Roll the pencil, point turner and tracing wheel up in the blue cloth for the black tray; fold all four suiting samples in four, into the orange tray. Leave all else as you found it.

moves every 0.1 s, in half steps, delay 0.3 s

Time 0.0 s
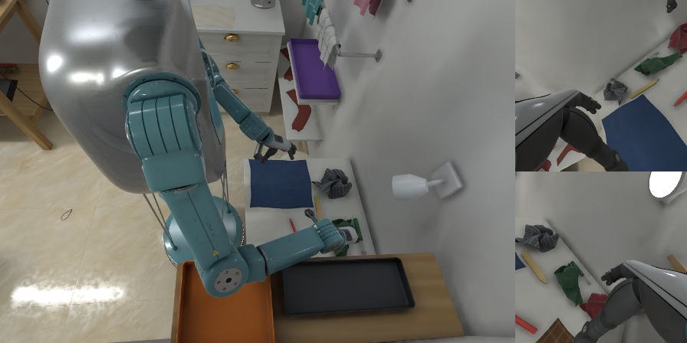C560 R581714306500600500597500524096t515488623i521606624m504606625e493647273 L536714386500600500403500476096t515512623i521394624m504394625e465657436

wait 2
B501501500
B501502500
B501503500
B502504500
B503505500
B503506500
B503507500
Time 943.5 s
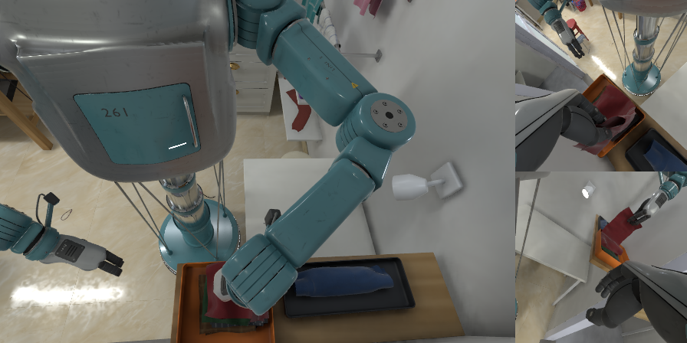C560 R425672279508600497595491469033t515523624i521570625m504570625e333615315 L511640263551586501586449503000t515462625i522451625m505453626e553582313

hold
hold
L494504501
L487508501500498500500
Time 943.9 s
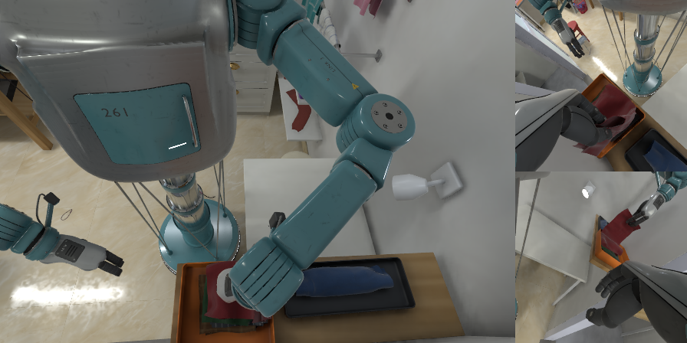C560 R425672279508600497595491469033t515523624i521570625m504570625e333615315 L511641263550587501587450503000t515462625i522451625m505453626e554583314

L485510500
L485510500500498500500
L485510500500498500500
L482512499500498500500
L479512498500498500500
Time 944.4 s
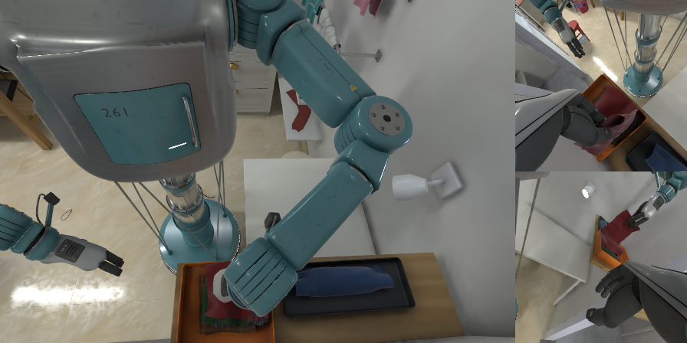C560 R425672279508600497595491469033t515523624i521570625m504570625e333615315 L509642263550587502587450503000t515462625i522451625m505453626e552584313

L479512498500498500500
L480510500
L480512500500498500500
L480514500
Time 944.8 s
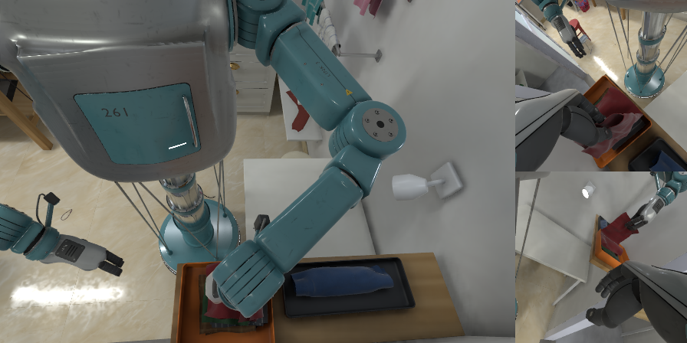C560 R425672279508600497595491469033t515523624i521570625m504570625e333615315 L505645263550587503587450505000t515462625i522451625m505453626e550585311

L482516499
L480516500
L480518500
L482518499
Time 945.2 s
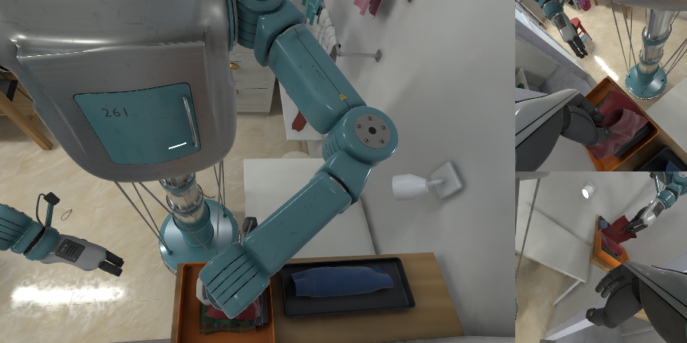C560 R425672279508600497595491469033t515523624i521570625m504570625e333615315 L501648263550587503586450506000t515462625i522451625m505453626e547587310

L482516499
L485516500
L487516501
L487516499
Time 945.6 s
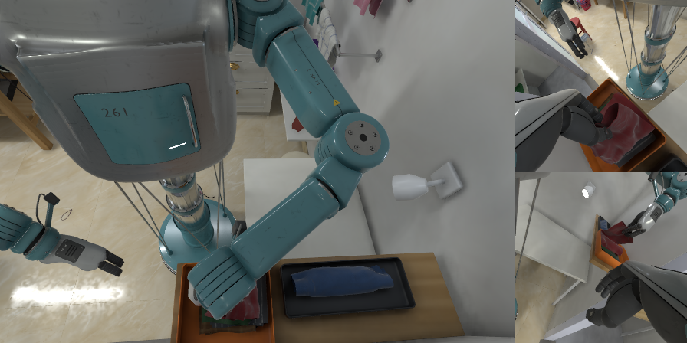C560 R425672279508600497595491469033t515523624i521570625m504570625e333615315 L497651263550587504586450506000t515462625i522451625m505453626e544589308

L488516499
L488516499
L488516499
L489514500
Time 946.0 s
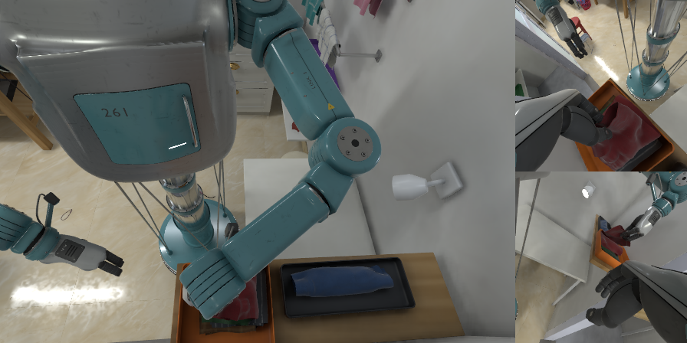C560 R425672279508600497595491469033t515523624i521570625m504570625e333615315 L494655263550587504586450506000t515462625i522451625m505453626e542591307

L491514500
L493514499
L493512499
L496506500
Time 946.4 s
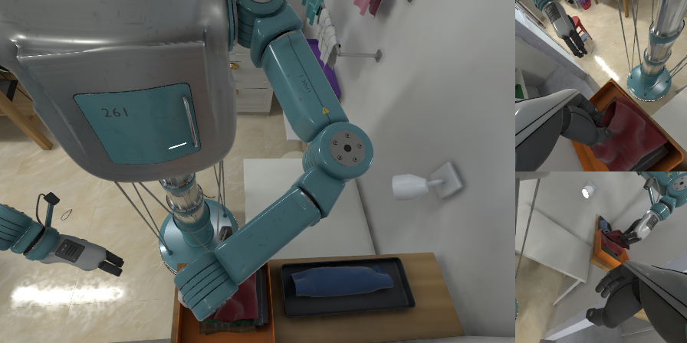C560 R425672279508600497595491469033t515523624i521570625m504570625e333615315 L492658262550587504586450506000t515462625i522451625m505453626e540592307

hold
hold
L500500500
Lt502482493i498511495m500505497
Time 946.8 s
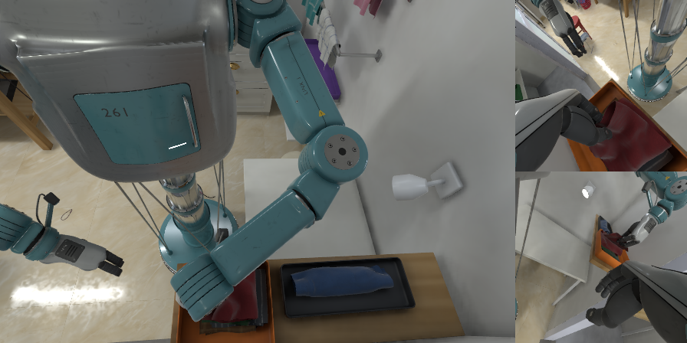C560 R425672279508600497595491469033t515523624i521570625m504570625e333615315 L491660262550587503586450506000t515462625i522451625m505453626e539593307

Lt501494497i499500499m499495499
Lt500508499i500486501m499488499
Lt500514500i499481501m499483500
Lt500516501i499481500m500484500
Lt500509500i499490499m500488500
Lt500503500m500494500
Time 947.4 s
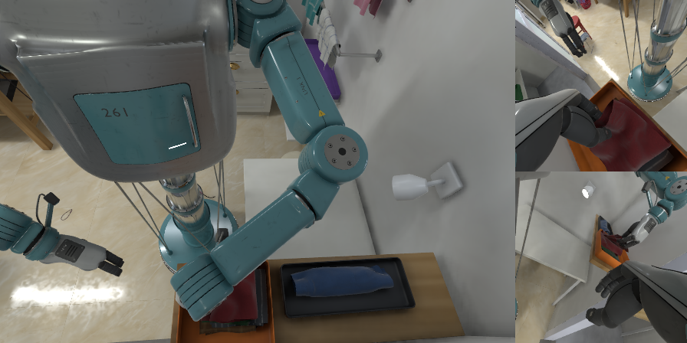C560 R425672279508600497595491469033t515523624i521570625m504570625e333615315 L491660262550587503586450506004t515464624i522444626m504445625e539593307

Li500500499
Li500501500
hold
L498502501
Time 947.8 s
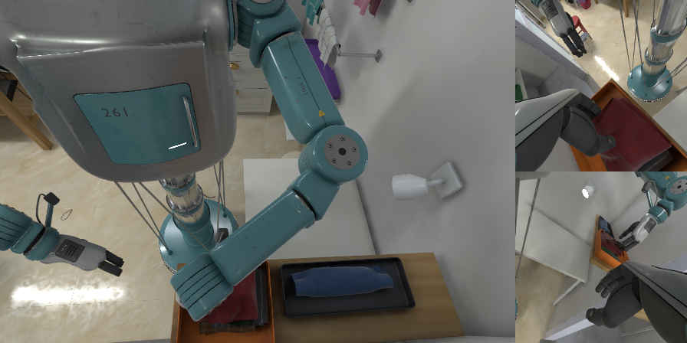C560 R425672279508600497595491469033t515523624i521570625m504570625e333615315 L491660262550587503586450506030t515476624i521430625m504431625e539593307

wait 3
L500498500
hold
L497498499
L493500499499500503500
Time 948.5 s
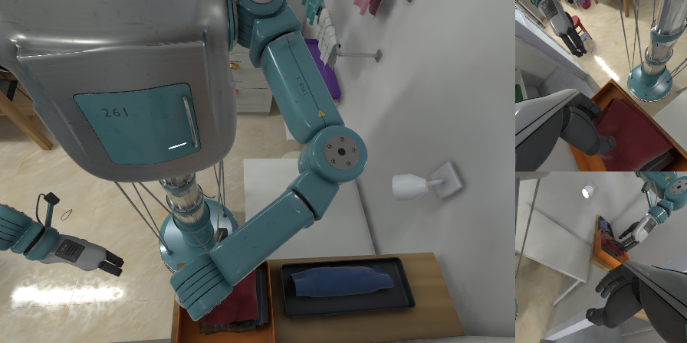C560 R425672279508600497595491469033t515523624i521570625m504570625e333615315 L490660262550587503586450506030t515476624i521431625m504431625e539593307

L490502498500500504500
L489504500500500504500
L489504500500500504500
L489502500500500504500
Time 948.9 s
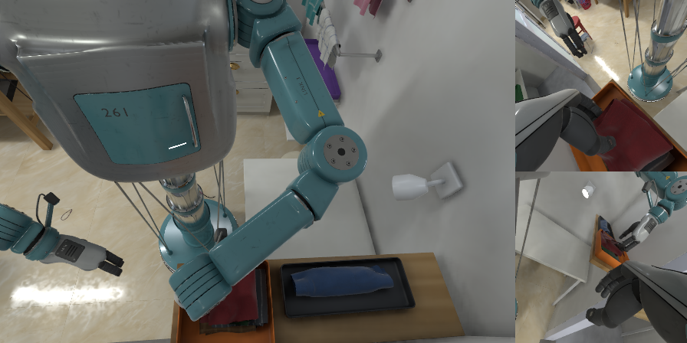C560 R425672279508600497595491469033t515523624i521570625m504570625e333615315 L489660262548587503587452506030t515476624i521431625m504431625e538593306

L488502499499500507500
L487500499500500509500
L487500499499500512500
L488498499499500512500
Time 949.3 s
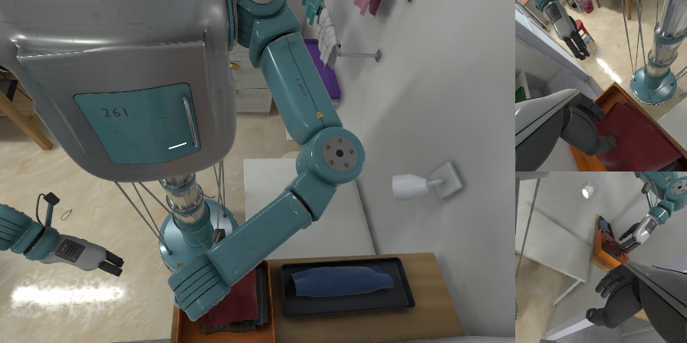C560 R425672279508600497595491469033t515523624i521570625m504570625e333615315 L487661262546589503589454506030t515476624i521431625m504431625e538594307

L491494500499500513500
L494484501500500515500
L498476501500500515500
L502474499500500515500
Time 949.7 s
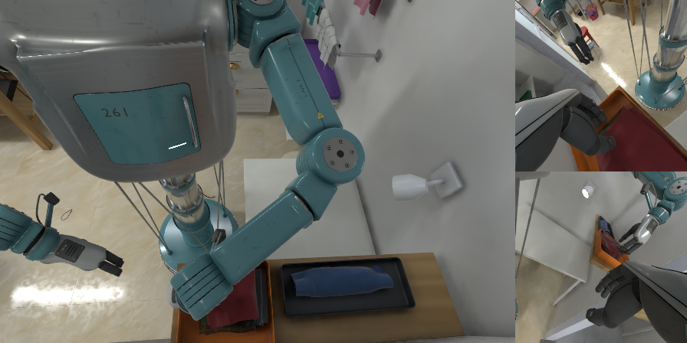C560 R425672279508600497595491469033t515523624i521570625m504570625e333615315 L484660262538592502592461506030t515476624i521431625m504431625e539596308

L502474499498500516500
L503474501498500516500
L501478502499500513500
L502488499
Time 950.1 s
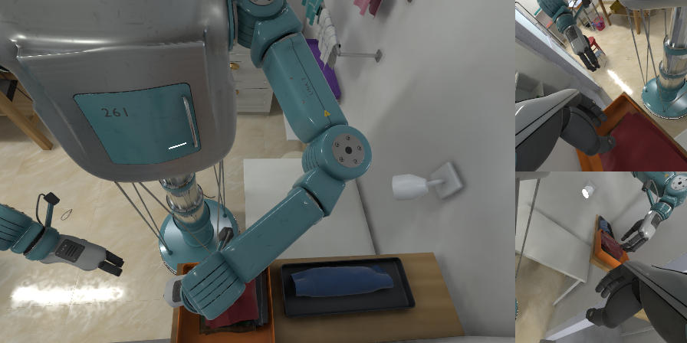C560 R425672279508600497595491469033t515523624i521570625m504570625e333615315 L483655262526596502596474506030t515476624i521431625m504431625e543595310

hold
hold
hold
Rt500495500i500505500m500506500 L517488508499496507500t500505500i500494500m500495500
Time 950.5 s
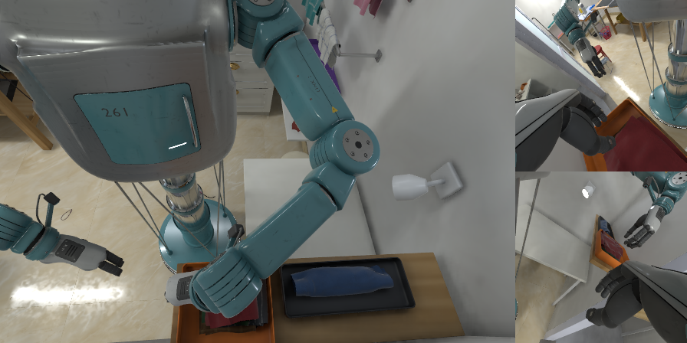C560 R425672279508600497595491469033t515523624i521570625m504570625e333615315 L483652262520598501598479507030t515476624i521431625m504431625e545595311

Rt500489500i500511500m500511500 L533474516499490512500t500511500i500489500m500489500
Rt500484500i500516500m500516500 L542470521498486516500t500516500i500484500m500485500
Rt500482500i500517500m500517500 L542470521498486516500t500518500i500483500m500483500
Rt500482500i500518500m500518500 L540470522498488516500t500518500i500482500m500482500
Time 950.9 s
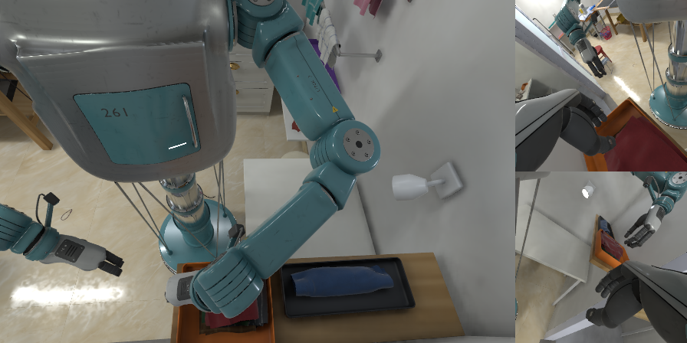C560 R425672278509600497595491469038t515521624i521573625m504573625e333615315 L485651263518598501598482509035t515478624i521428625m504428625e550595315

Rt500482499i500517500m500518500 L540472522498488514500t500518500i500482500m500482500
Rt500487499 L542480530499484512500t500514499i500489500m500486500
Ri500506499 L545490537499480507500i500493499
L546494541499480507500
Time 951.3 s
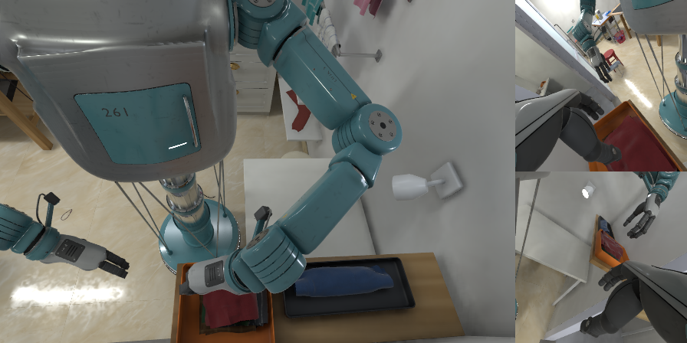C560 R425672279509600497595491469081t515499625i521595625m504595625e333615315 L494644267506600501598494518078t515499625i521406626m504407625e561594325

L545494543498480505500
L545494543498478505500
L545494543498478505500
Ri500503499 L545494543496480506500
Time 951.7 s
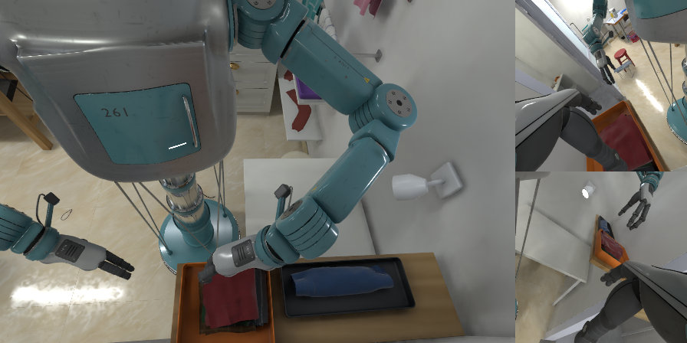C560 R425672279509600497595491469096t515489623i521602626m504604625e333615315 L503642275500600499595500532096t515510624i521396625m504396625e570593339

L545494543496480506500
L545494543499478507500
L545494542499478507500
L546494541498480505500
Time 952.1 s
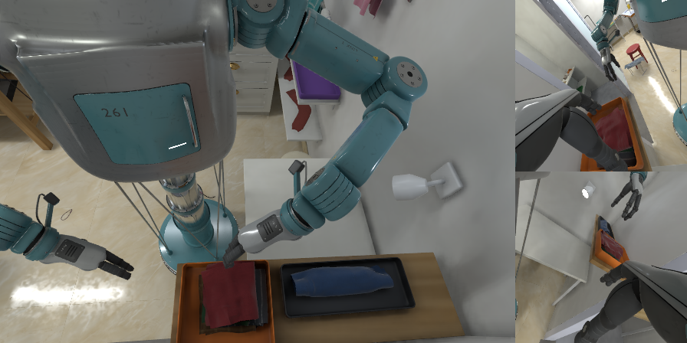C560 R425672279509600497595491469096t515489623i521601626m504604625e333615315 L512640284496600496589505546096t515510624i521396625m504396625e577588355

L545496543498480505500
L537500549498480505500
L529504557497478503500
L527506560499478503500
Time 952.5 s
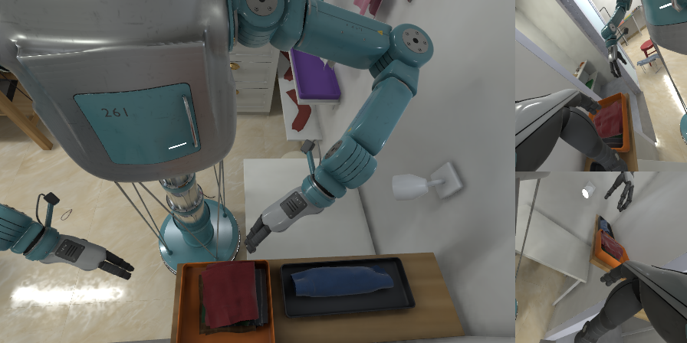C560 R425672279509600497595491469096t515489623i521602625m504604625e333615315 L522639293493600494580510559096t515510624i521396625m504396625e580581372

L527506560499478503500
L528508558498478501500
L528506558496478502500e478450564
L526506559497480503500
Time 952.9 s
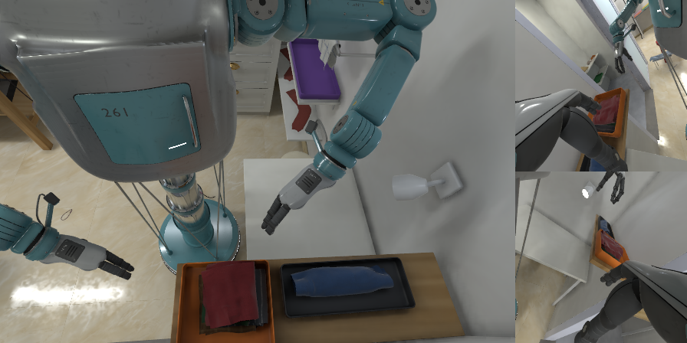C560 R425672279509600497595491469096t515489623i521602625m504604625e333615315 L528639305491599491569513571096t515510624i521396625m504396625e579570388

L526506559497480503500
L527508560499478503500
L527506556498480501500
L517504534498488501500
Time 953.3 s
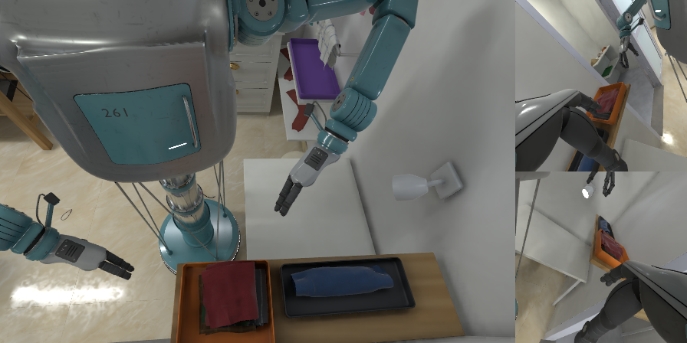C560 R425672279509600497595491469096t515489623i521602625m504604625e333615315 L534641317491599487557516581096t515510624i521396625m504396625e574559400

hold
hold
hold
L500500500
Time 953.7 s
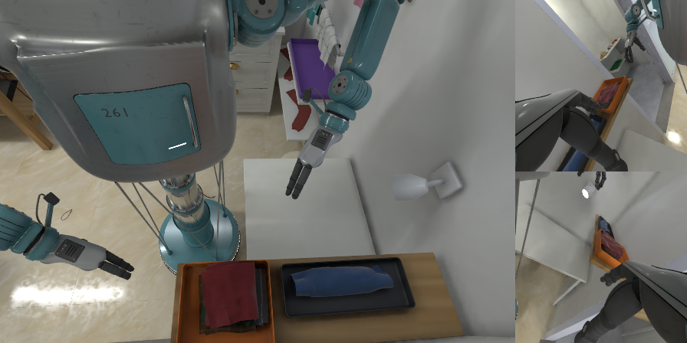C560 R425672279509600497595491469096t515489623i521602625m504604625e333615315 L538642326492598484546518587096t515510624i521396625m504396625e569556409

hold
hold
hold
hold
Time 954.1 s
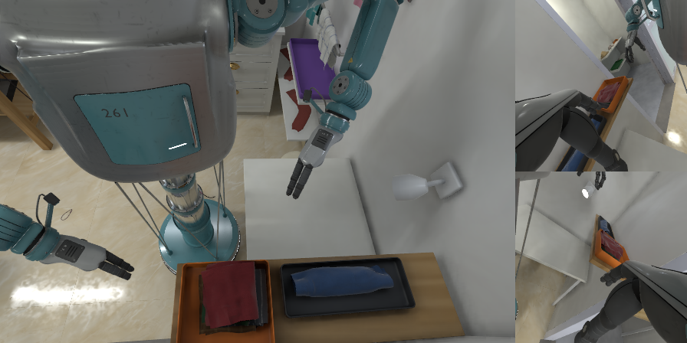C560 R425672278508600497595491469096t515489623i521602625m504604625e333615315 L538642326492598484547518587096t515510624i521396625m504396625e569555408

hold
hold
hold
hold
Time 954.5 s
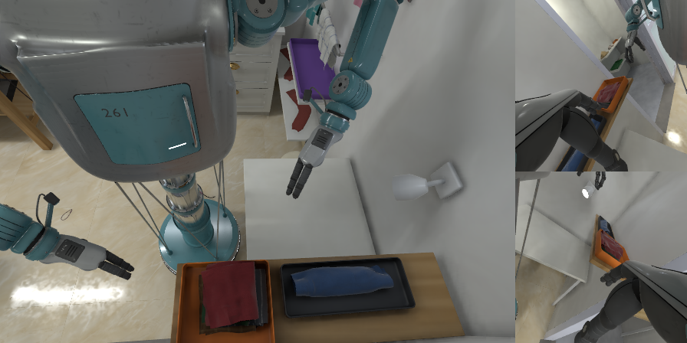C560 R425672278508600497595491469096t515489623i521602625m504604625e333615315 L538642326492598485547517587096t515510624i521396625m504396625e569555408

hold
hold
hold
hold
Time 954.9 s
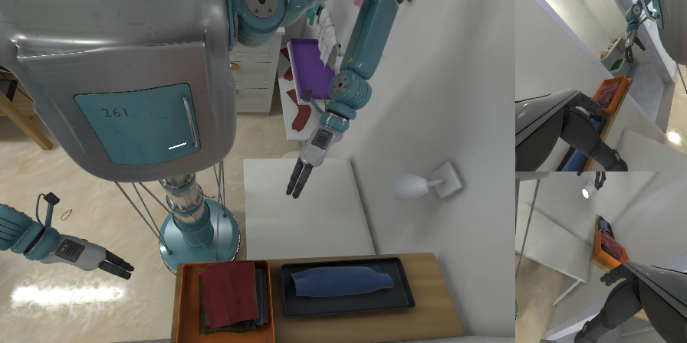C560 R425672279508600497595491469096t515489623i521602625m504604625e333615315 L538642326492598485547517587096t515510624i521396625m504396625e569555408

hold
hold
hold
hold
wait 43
done
